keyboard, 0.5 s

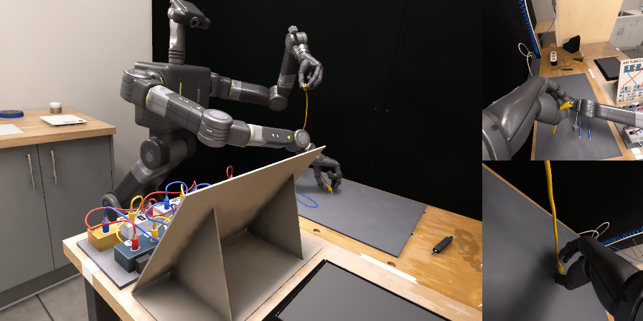R 363 405 1001, 28 94 -19, 92 -21 33, 29, tips 15 25 124, 24 69 125, 6 69 125, -10 41 66, -21 39 60. L 245 55 1108, -27 85 -45, -86 0 50, 9, tips 15 -34 124, 24 -59 125, 7 -58 125, -10 -43 56, -22 -42 51. Base. Camera 1292, 3 32 95, 100 -8 0

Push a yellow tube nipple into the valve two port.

R> x16 thumb 0 5 0 index 0 -8 0 middle 0 -9 0 L> x9
